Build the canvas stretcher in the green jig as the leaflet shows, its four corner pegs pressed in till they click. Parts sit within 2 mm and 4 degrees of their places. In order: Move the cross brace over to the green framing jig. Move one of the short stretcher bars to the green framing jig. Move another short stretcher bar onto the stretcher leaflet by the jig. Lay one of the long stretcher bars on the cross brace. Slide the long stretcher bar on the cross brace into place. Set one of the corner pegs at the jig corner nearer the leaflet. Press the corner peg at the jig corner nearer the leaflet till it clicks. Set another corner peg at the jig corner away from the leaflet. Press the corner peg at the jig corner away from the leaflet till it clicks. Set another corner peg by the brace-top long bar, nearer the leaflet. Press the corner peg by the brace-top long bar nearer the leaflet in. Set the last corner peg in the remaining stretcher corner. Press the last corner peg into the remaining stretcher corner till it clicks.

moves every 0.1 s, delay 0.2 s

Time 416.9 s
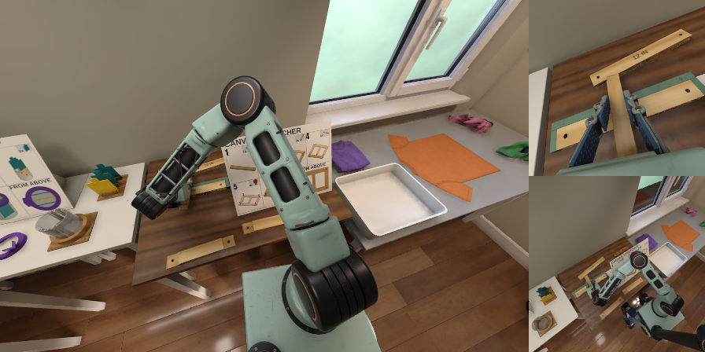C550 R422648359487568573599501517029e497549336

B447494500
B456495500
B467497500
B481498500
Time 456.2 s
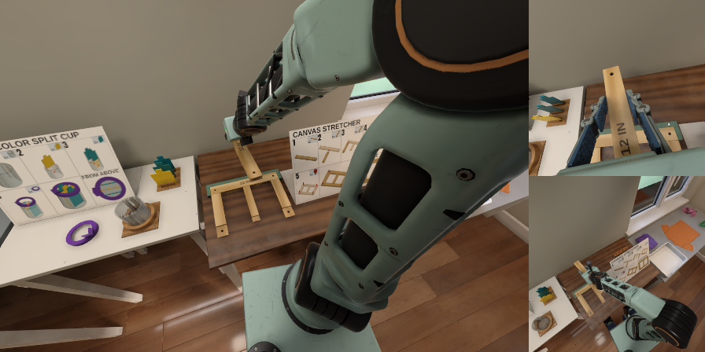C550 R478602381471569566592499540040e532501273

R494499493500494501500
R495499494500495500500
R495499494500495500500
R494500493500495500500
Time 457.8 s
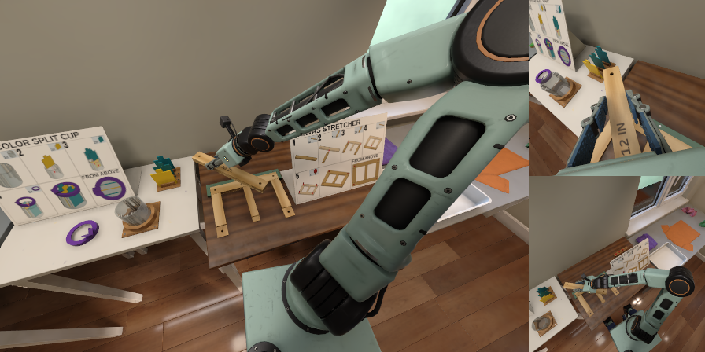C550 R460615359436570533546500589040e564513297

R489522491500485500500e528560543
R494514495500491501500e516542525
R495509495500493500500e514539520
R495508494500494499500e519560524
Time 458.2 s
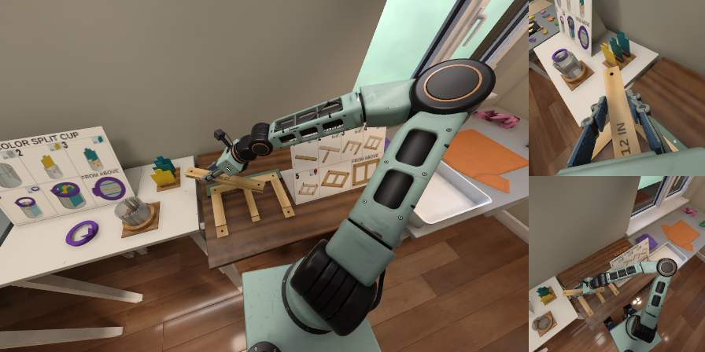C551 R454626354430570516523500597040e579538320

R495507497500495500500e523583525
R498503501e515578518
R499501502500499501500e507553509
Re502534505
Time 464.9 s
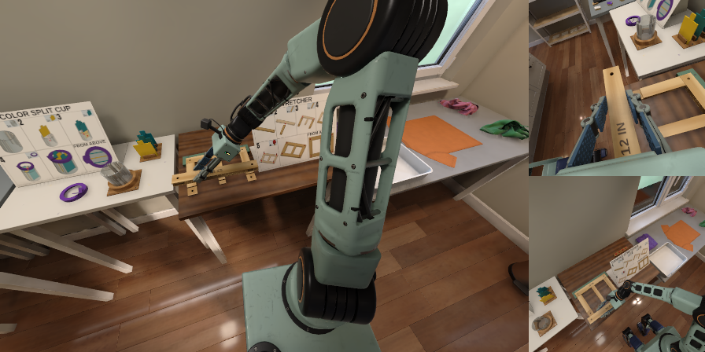C550 R447618351430569482475500597040e534513308

R499535500
R500541499500500500500
R500544499
R500540499
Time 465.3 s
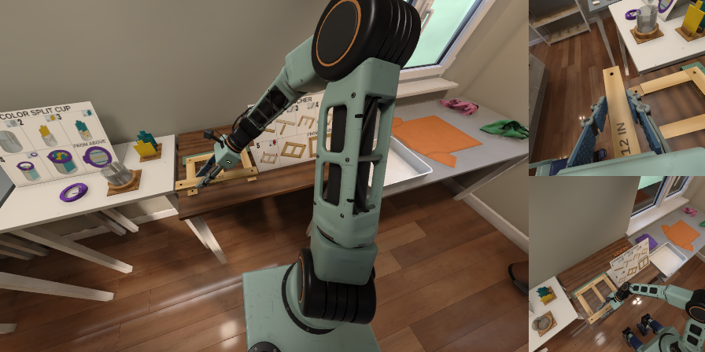C550 R447630351430569482475500597040e535517315

R500532499
R500523499500500500500
R500511500
hold
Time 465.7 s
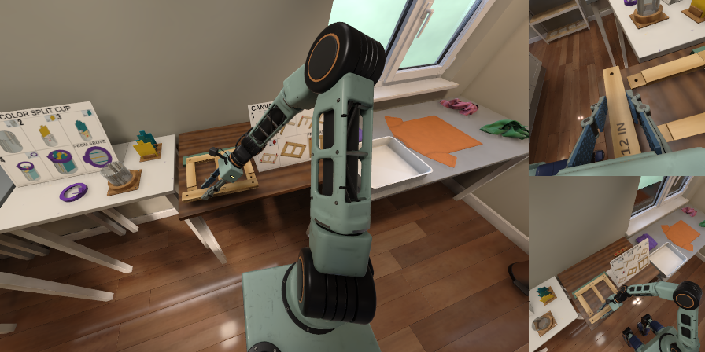C550 R447646351430569482475500597040e536528327

hold
hold
R504510505501500500500
R507520509502500500500
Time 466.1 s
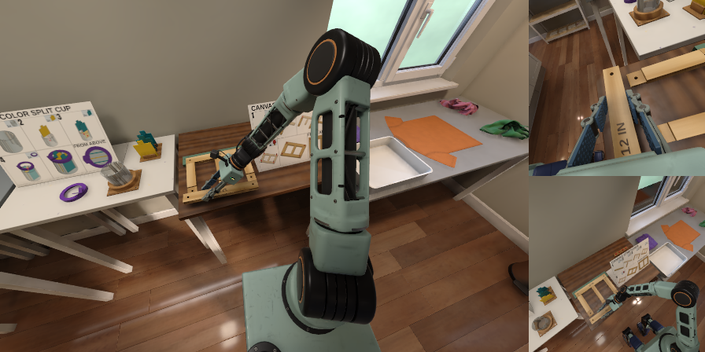C550 R447648351430569482475500597040e536530329

R506518508
R502509505
R499503505
R497501507
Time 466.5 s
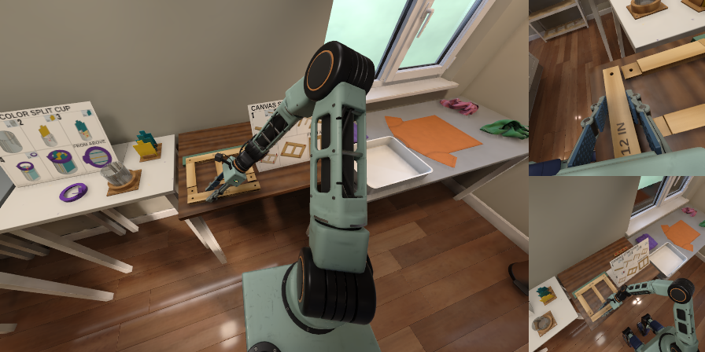C550 R449654354429569483475499597040e537535333

R496500506
R495500503
R496500504
R497500508
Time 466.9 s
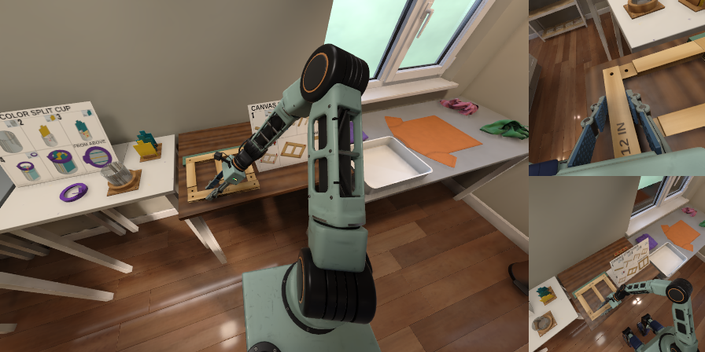C550 R447654356430569483475499597040e536536334

R498499510
R498499509
R499499506
hold
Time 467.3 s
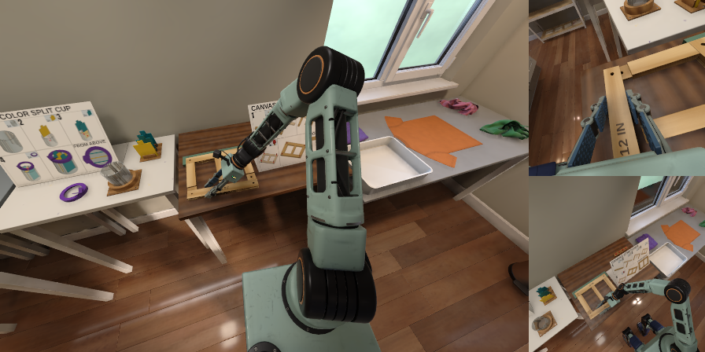C550 R446654359429569484477499597040e535537334

R500500502
hold
R500499502501497500500
R499499504501495500500
R498500507501494500500
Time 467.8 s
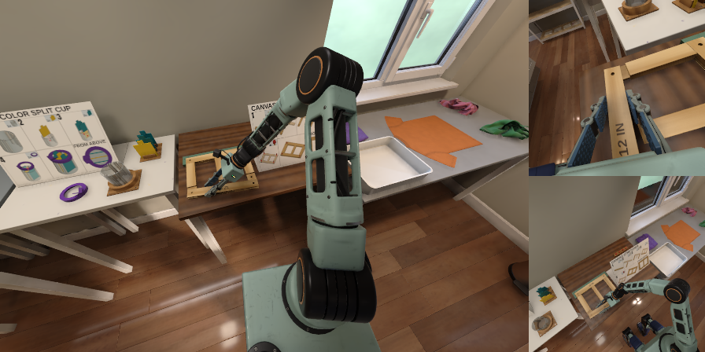C550 R446654360429569484477499597040e534537335

R498500507501495500500
R500500505
R501499504
R501499505501496500500
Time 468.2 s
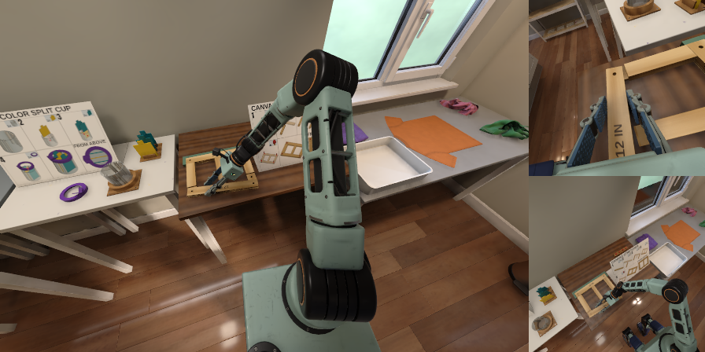C550 R445654361430569482474499597042e533538335

R500500506501495500500
R499500506501494500500
hold
hold
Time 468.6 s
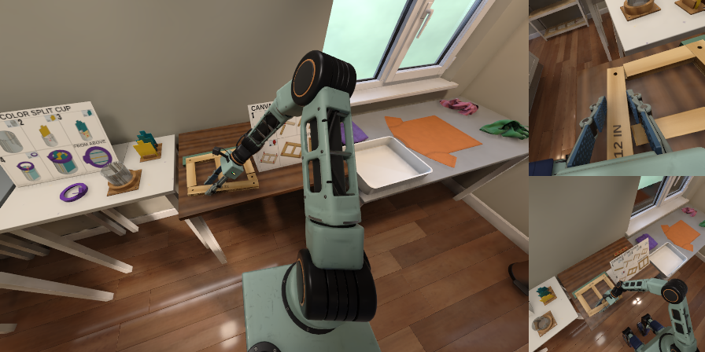C550 R445654362430569480472499596043e532538336

hold
R499500508501496500500
R498500512501495500500
R497500514502495500500
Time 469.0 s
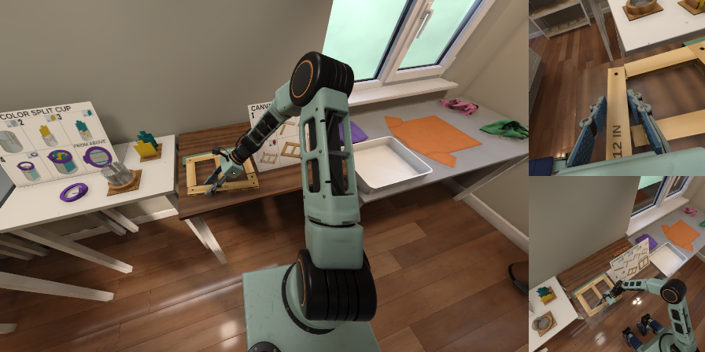C550 R445654363431569479471500596043e531539336

R498500516
R499500517
R499500517503500500513
R499500517503500500500
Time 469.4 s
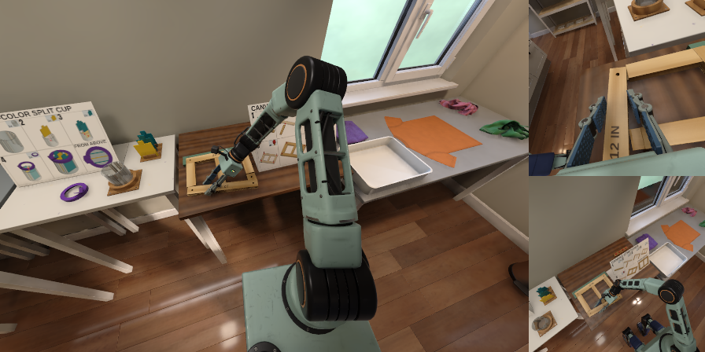C550 R444654363432568475466501594045e529541338

hold
hold
R501498510
R501489510
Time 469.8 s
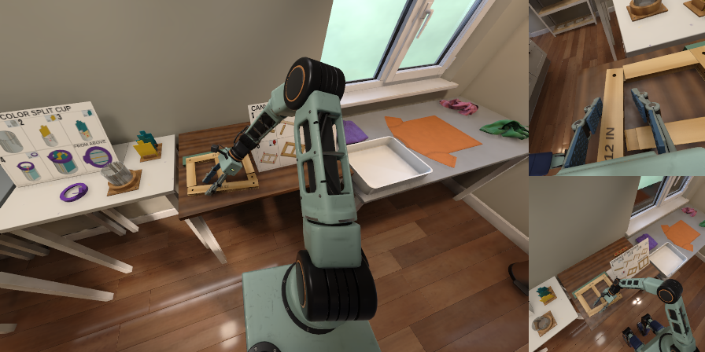C550 R443654365432569475465500594062e529541338

R501480511502502500473
R501476516502507498500
R501478522502512497500
R501479531504517496500
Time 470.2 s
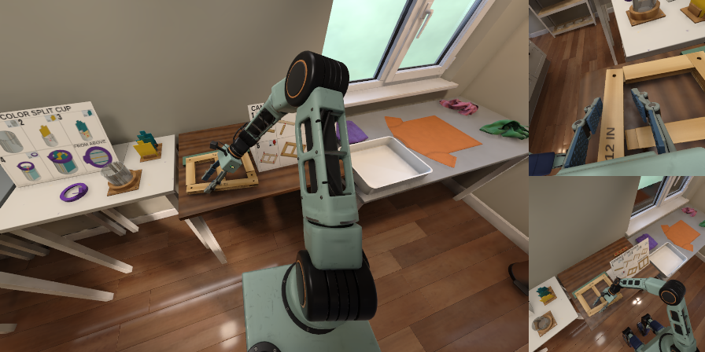C550 R443649365432569476467500594060e529538336

R502480541505520495500
R503481550506522495500
R499504503499499500500
R499504504499499500491
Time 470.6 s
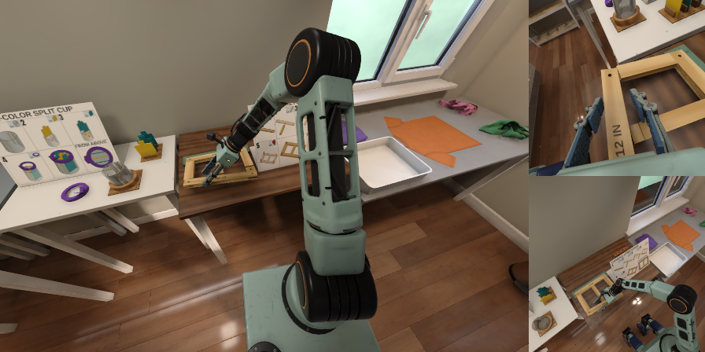C550 R444639368433573486486505599060e527529329

R498500510501505499500
hold
R500500510
hold
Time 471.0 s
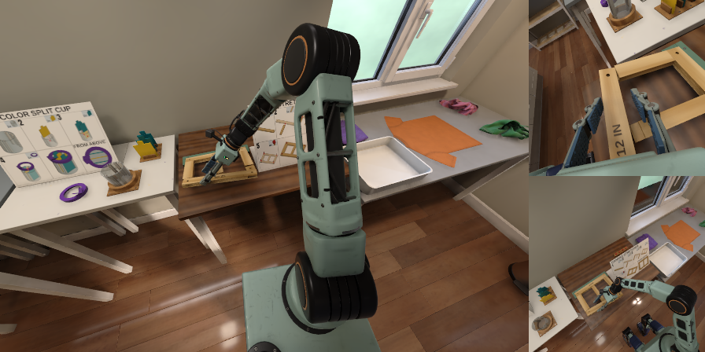C550 R444638367434573485487509599059e525527327

R500499509
R501500508503502501507
R501500507
R501500506502502500500
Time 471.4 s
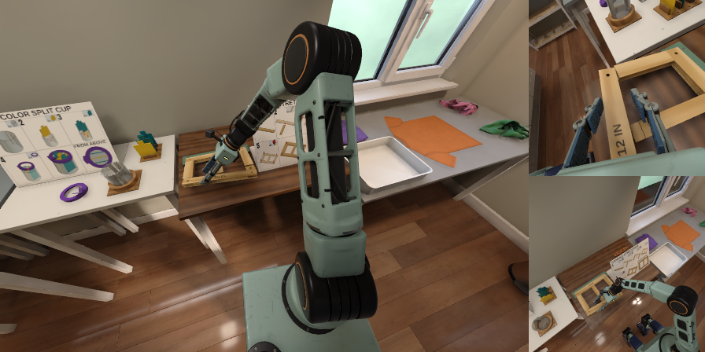C550 R444639366434573485487508599059e526527326

R500500505
R500500505
hold
hold
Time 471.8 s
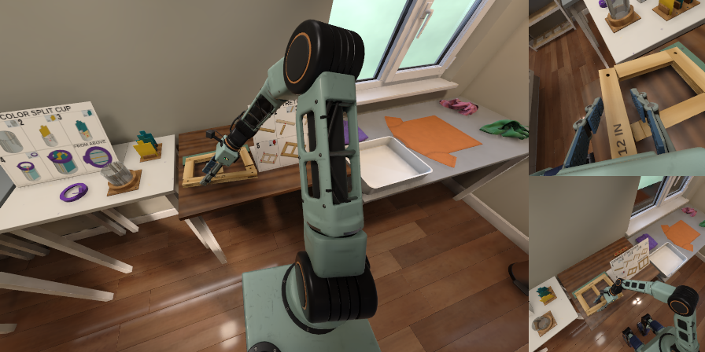C550 R444639366434573487488508599058e526526325

R501505504502501501510
R501510503502501502500
R500514501503500503500
R500516497503499503500
R501516497502500503500
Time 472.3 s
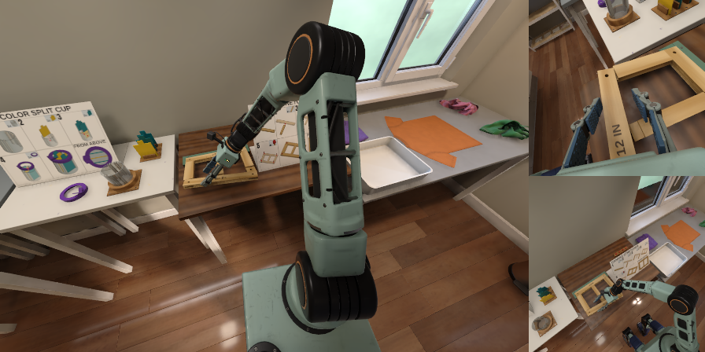C550 R444641367432573488489506599068e527527326

R501516498502500502491
R501516498502499502500
R499514498502499502500
R500512500502500502500
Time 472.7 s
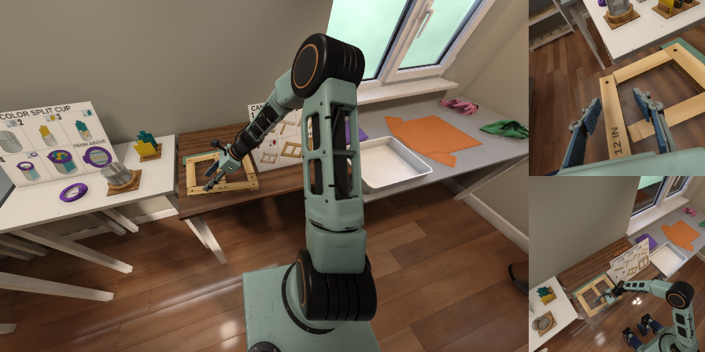C550 R445648366430571490488502599068e531532330

R500511499502500502500
R501512496
R501511494
R502510496
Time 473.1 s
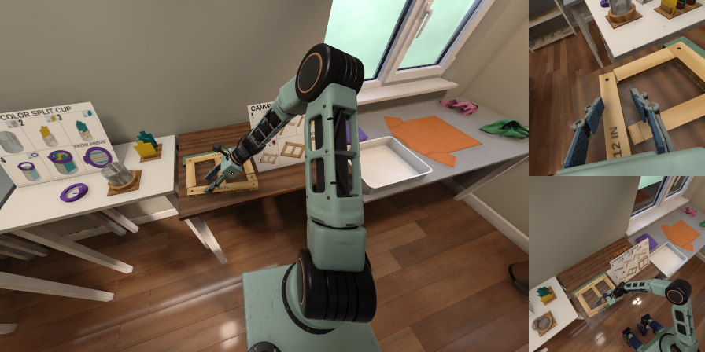C550 R444652365427568490487500599060e534536334

hold
hold
hold
R502499504
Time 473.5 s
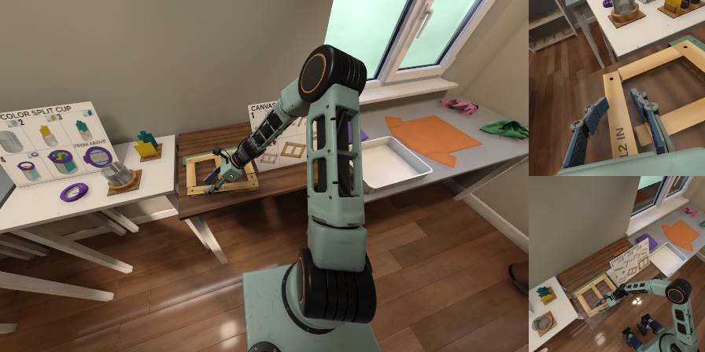C550 R444652362427567490487500599058e535536334

R501491505501500498503
R501487500501501499500
R503488496
R503493496501501500500
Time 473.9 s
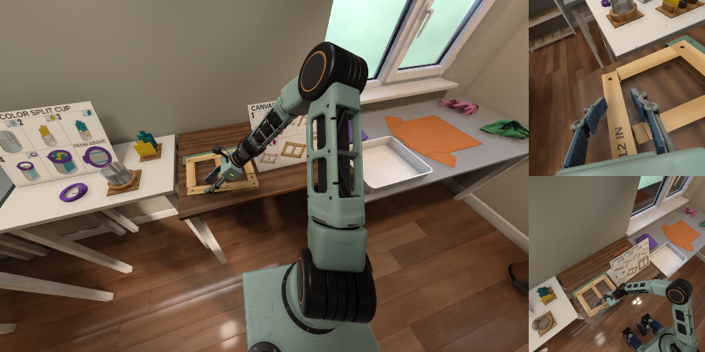C550 R445651363427568491487500599061e534534332

R501495499
hold
R500499500
hold
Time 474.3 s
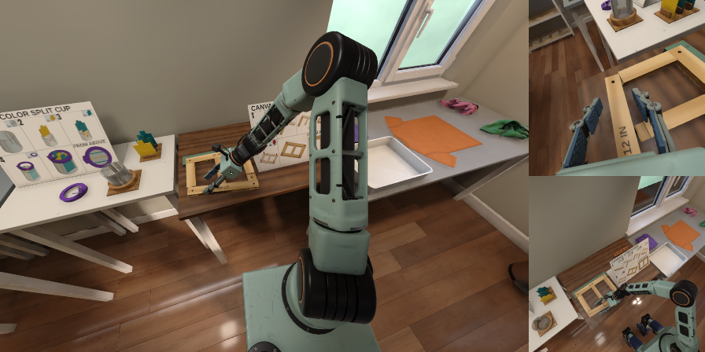C550 R445647362427568493489498599064e536531329

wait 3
R500500499
hold
R500500499
hold
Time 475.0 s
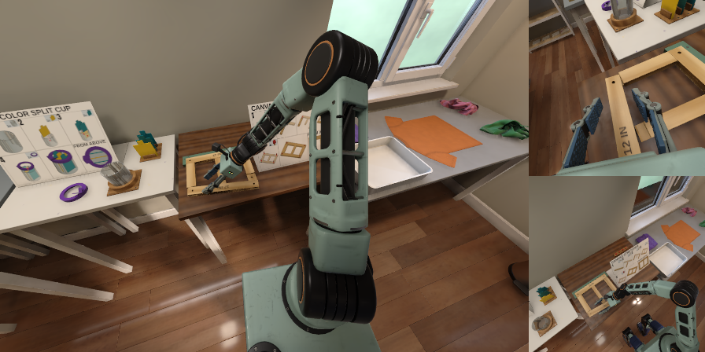C550 R445647362427568493488498599064e535530329

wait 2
R501509500500499499500
R501517500
R501519500500499500500
R501514500500499500500
